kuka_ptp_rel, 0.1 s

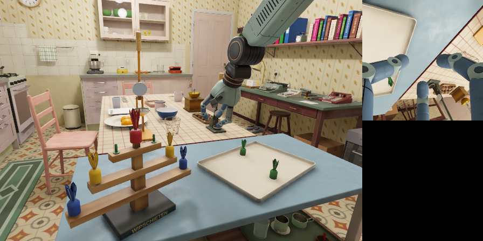R joints -7 21 102 -1 19 -3, 591 72 977, 48 7 -87, 86 15 49, 43, tips 0 -30 147, 26 15 147, -25 15 147. Torso joints 252. Base. Camera -51 395 1177, 92 -28 -29, -29 -96 2

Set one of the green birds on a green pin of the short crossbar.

PTP_REL {A1 1.74, A2 1.89, A3 -1.99, A4 -0.43, A5 0.69, A6 1.53}
GRIP(43.2)
